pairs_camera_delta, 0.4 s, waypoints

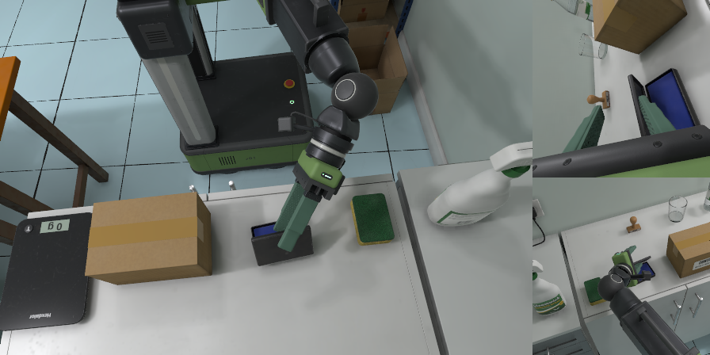R 32 98 615, -42 88 20, -9 -26 96, 57. Camera 703, -7 -41 -91

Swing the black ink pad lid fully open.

position x=+8 y=+8 z=+6 rotation rx=+4.2 ry=-1.2 rz=+1.1 grip=-25
